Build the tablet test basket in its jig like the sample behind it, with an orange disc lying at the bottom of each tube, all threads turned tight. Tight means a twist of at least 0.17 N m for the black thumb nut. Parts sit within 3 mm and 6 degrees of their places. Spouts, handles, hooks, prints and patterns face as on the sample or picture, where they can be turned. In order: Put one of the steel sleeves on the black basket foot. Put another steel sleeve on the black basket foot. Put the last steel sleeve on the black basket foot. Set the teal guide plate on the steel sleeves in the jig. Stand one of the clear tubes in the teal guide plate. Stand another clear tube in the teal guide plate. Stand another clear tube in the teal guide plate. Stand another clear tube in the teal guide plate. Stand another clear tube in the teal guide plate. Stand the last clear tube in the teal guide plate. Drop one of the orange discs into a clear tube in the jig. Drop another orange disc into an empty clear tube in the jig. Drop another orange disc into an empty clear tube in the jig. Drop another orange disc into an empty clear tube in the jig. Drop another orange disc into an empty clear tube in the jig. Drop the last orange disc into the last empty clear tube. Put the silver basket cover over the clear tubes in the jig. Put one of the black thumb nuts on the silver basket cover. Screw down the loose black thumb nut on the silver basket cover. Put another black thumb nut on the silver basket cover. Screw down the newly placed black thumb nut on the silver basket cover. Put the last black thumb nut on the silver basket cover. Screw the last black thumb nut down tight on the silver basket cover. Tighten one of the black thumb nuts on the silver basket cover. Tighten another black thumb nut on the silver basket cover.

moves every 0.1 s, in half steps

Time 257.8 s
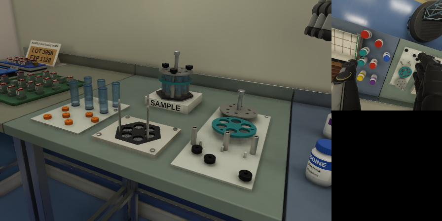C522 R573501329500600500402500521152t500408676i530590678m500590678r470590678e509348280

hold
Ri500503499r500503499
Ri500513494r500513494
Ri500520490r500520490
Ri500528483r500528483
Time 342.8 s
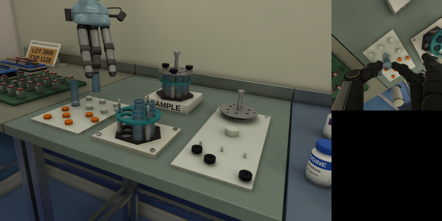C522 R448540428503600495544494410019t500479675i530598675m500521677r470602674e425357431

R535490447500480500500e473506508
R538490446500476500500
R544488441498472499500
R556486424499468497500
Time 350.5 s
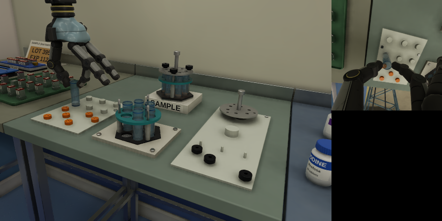C522 R431551428505600499596495473022t500478676i530625657m500523678r470625657e385375438

Rt500503499i500498502m500494498r500498502
Rt500507497i500493506m500487496r500493506
Rt500511495i500493506m500482493
Ri500492506m500484494r500492506
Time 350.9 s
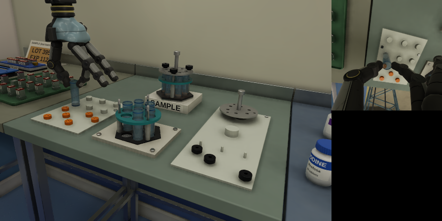C522 R431551428505600499596495473019t500478676i530620661m500521677r470619661e385375438

Rt500511496i500492506m500483494r500492506
Ri500492506r500492506
Ri500492505r500492505
Ri500492505r500492505
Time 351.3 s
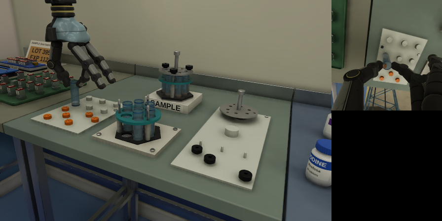C522 R431551428505600499596495473019t500479675i530609669m500521677r470609669e385375438

R500496500i500492505r500492505
R500480500i500492505r500492505
R506462496500498500500i500492505r500492504
R525452476500488500500
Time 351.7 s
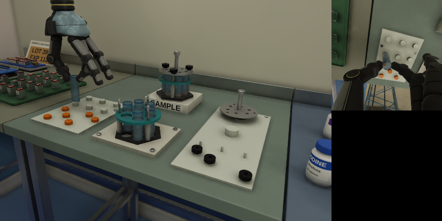C522 R433546427505600499597495474019t500479675i530600675m500521677r470599675e385371437

R545448454500478500500
R559448436498472499500i500499500r500496501
R566450430498468499500
R570452427500466500500
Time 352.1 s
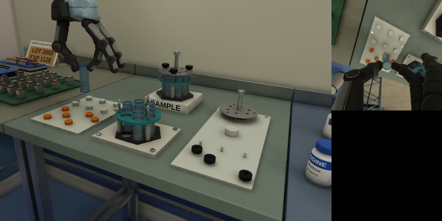C522 R445535414506600500600494496019t500479675i530597675m500521677r470594676e382369437

R569452429500466500500i500498500
R569452429500466500500
R569452429499466497500
R571452428499468497500
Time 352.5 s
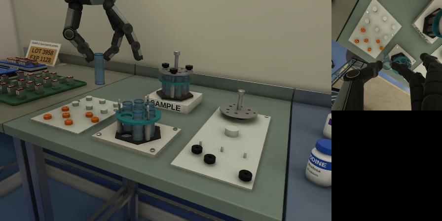C522 R460524398506600502597493522019t500479675i530595676m500521677r470594676e385372437

R571454430500468500500
R569468429500466500500
R567488433500468500500
R550518449499476497500e544568503
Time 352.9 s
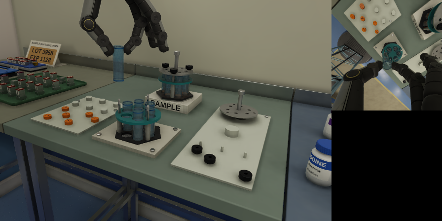C522 R475519384506600503589493544019t500479675i530595676m500521677r470594676e397379439

R531544467499486497500e530574502
R515560485498494499500
R507564494500498500500
R502560496
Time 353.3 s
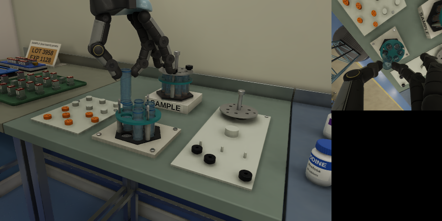C522 R478532381506600503587494549019t500479675i530595676m500521677r470594676e402393439

R500548500
R497526501
hold
hold
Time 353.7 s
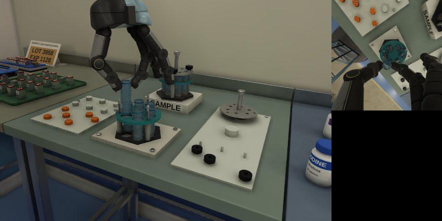C522 R478537381506600503587493549019t500479675i530595676m500521677r470594676e403398438

hold
R500504500e491510501
R502508501e496516498
R502512501e498514499
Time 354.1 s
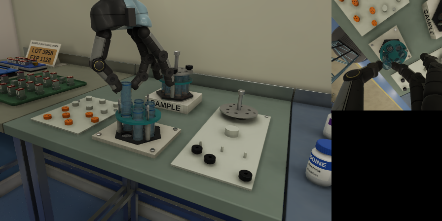C522 R478538381506600503587493549019t500479675i530595676m500521677r470594676e402400438

R500514500e503510499
R500510500
hold
hold
hold
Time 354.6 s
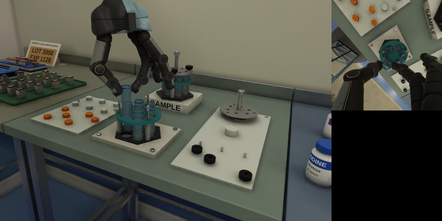C522 R478540381506600503587493549019t500479675i530595676m500521677r470594676e403402438

R500518500
R499538502
R498548499
R498548499
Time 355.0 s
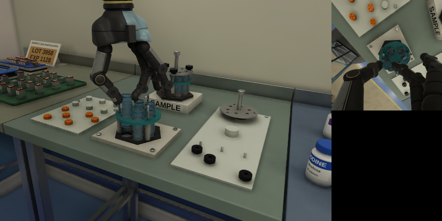C522 R478546381506600503587493549019t500479675i530595676m500521677r470594676e404406438

R500536500
R500524500
R500512500
hold
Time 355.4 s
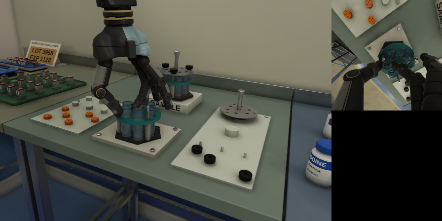C522 R478552381506600503587493549019t500479675i530595676m500521677r470594676e405411437

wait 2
Rt500506498m500491497
Rt500501500m500499500
Rt500499500m500501500
hold
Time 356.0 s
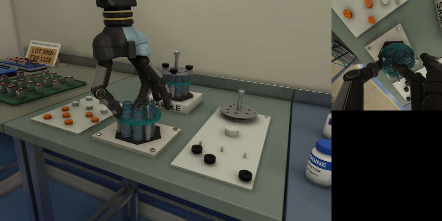C522 R478552381506600503587493549021t500478676i530595676m500522678r470594676e404411437

Rt500499500m500500499
Rt500498500i500502499m500501500r500502499
Rt500495500m500504500
hold
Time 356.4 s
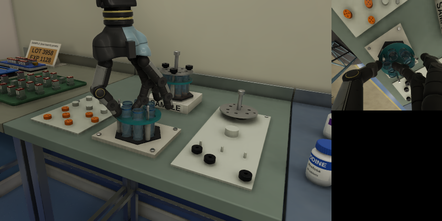C522 R478552381506600503587493549025t500475676i530596675m500524678r470595675e404411437

Rt500496500i500509496r500509496
Ri500515492m500501500r500515492
R500490500i500516490r500521488
R500474500t500499500i500516489r500519488
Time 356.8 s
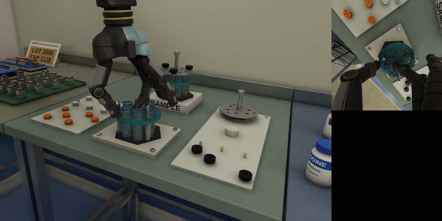C522 R478551381506600503587493549032t500472676i530609668m500527678r470610668e404410437

R500454500i500513491r500513491
R500434500i500509493r500507494
R500432500i500505496e489450506
R500444500i500502498
